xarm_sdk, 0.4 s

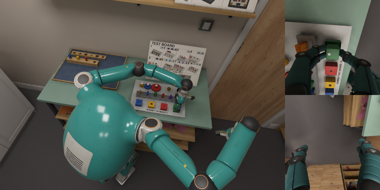R 271 -555 1013, 0 0 -100, 89 46 0, 126, tips 0 -75 146, 12 74 147, -12 74 147. L 443 -231 859, 1 1 -100, -88 -48 -1, 27, tips 0 23 144, 12 -22 146, -12 -22 146. Base. Camera -239 -380 1824, 50 33 -80, 60 -79 5
right.set_servo_cartesian([271.4, -555.0, 1013.4, 179.9, -0.1, 117.3])
right.set_gripper_position(850)
right.move_thumb(0.0, -74.9, 145.6)
right.move_index(11.5, 73.7, 146.7)
right.move_middle(-11.5, 73.7, 146.7)
left.set_servo_cartesian([442.8, -231.2, 859.5, -179.3, 0.1, -61.2])
left.set_gripper_position(185)
left.move_thumb(0.0, 22.9, 144.4)
left.move_index(11.5, -21.5, 146.3)
left.move_middle(-11.5, -21.7, 146.2)
base.move(0.0, 0.0, 0.0)

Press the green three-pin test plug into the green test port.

right.set_servo_cartesian([271.7, -555.1, 1013.4, 180.0, -0.2, 117.3])
right.move_index(11.5, 73.6, 146.8)
right.move_middle(-11.5, 73.6, 146.8)
left.set_servo_cartesian([442.6, -231.3, 856.9, -179.5, 0.1, -61.2])
left.set_gripper_position(276)
left.move_thumb(0.0, 30.3, 144.4)
left.move_index(11.5, -30.0, 146.4)
left.move_middle(-11.5, -30.2, 146.4)
base.move(0.0, -0.1, 0.0)
